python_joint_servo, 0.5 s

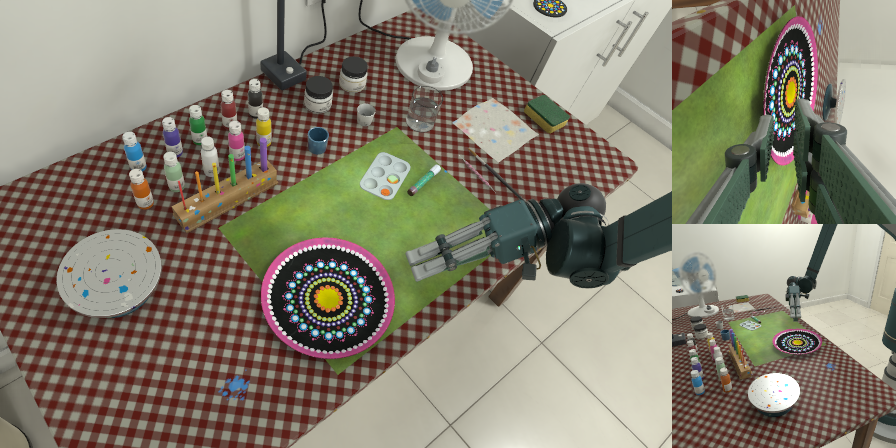R joints 93 55 162 64 112 -10, 249 -663 72, 85 32 -41, 38 14 91, 21. Torso joints 180. Camera 436 -120 948, -1 -57 -82, -99 -11 9
arm.servo_j([1.623, 0.967, 2.819, 1.118, 1.947, -0.178])
arm.gripper.move(0.021)
torso.move(0.180)

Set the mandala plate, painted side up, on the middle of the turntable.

arm.servo_j([1.589, 1.025, 2.818, 1.111, 1.978, -0.185])
